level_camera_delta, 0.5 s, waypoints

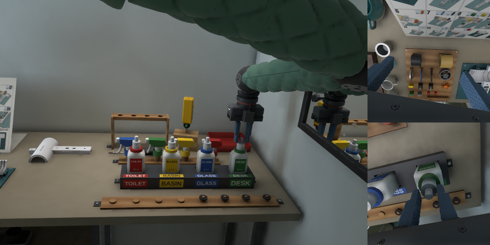R 227 415 980, 0 100 0, 99 0 11, 26. L -958 276 1049, 0 100 0, 100 0 -8, 110. Base. Camera 1383, 2 35 94, 100 -7 0

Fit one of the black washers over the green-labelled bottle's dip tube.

R502485499 L500500500 B500500500
